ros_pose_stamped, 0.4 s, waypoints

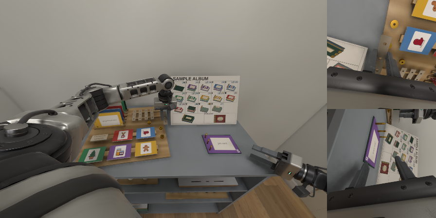R 563 -98 63, 13 97 -22, -20 25 95, 62. L 473 327 98, 0 1 -100, -69 72 0, 22. Base. Camera 108 54 504, 63 49 -60, 62 -79 0
right_pose: {position: {x: 0.5633, y: -0.0981, z: 0.0632}, orientation: {x: -0.035, y: 0.781, z: 0.613, w: 0.114}}
right_gripper: {position: 0.0624}
left_pose: {position: {x: 0.4726, y: 0.3273, z: 0.0979}, orientation: {x: -0.372, y: 0.928, z: 0.003, w: 0.001}}
left_gripper: {position: 0.0215}
base: {forward: 0.0000, left: 0.0000, turn_left: 0.000}

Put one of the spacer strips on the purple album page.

right_pose: {position: {x: 0.5635, y: -0.0982, z: 0.0630}, orientation: {x: -0.035, y: 0.781, z: 0.613, w: 0.114}}
left_pose: {position: {x: 0.4747, y: 0.1600, z: 0.0844}, orientation: {x: -0.342, y: 0.940, z: 0.001, w: 0.001}}
left_gripper: {position: 0.0175}
